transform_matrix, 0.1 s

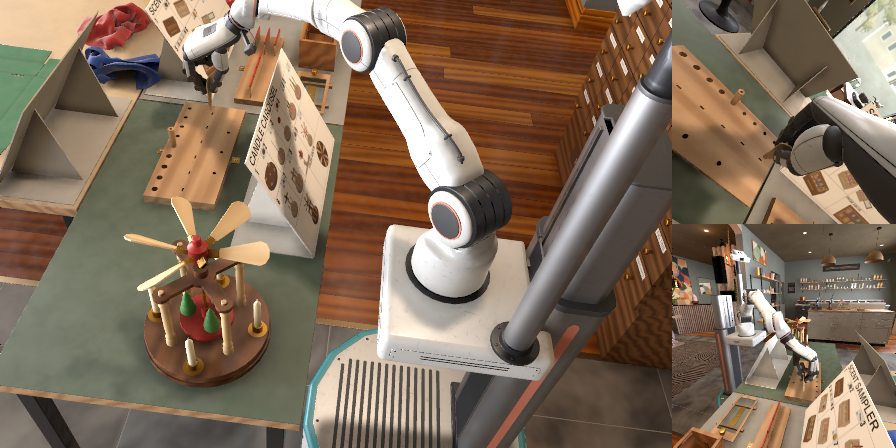R 676 -521 116, 1 -14 -99, 99 14 -1, 0, tips 23 58 176, 30 80 177, 5 76 175, -14 57 94, -30 56 85. Base. Camera 286 770 1059, 1 -68 -74, -99 -10 9
matrix: -0.137 0.990 0.014 0.676 0.981 0.137 -0.139 -0.521 -0.140 -0.006 -0.990 0.116; gripper: 0.000; thumb: 0.023 0.058 0.176; index: 0.030 0.080 0.177; middle: 0.005 0.076 0.175; ring: -0.014 0.057 0.094; little: -0.030 0.056 0.085
base: 0.000 0.000 0.000

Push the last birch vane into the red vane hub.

matrix: -0.160 0.987 0.002 0.677 0.977 0.159 -0.145 -0.513 -0.144 -0.021 -0.989 0.129; thumb: 0.023 0.063 0.175; index: 0.030 0.077 0.176; middle: 0.005 0.074 0.174; little: -0.030 0.056 0.084
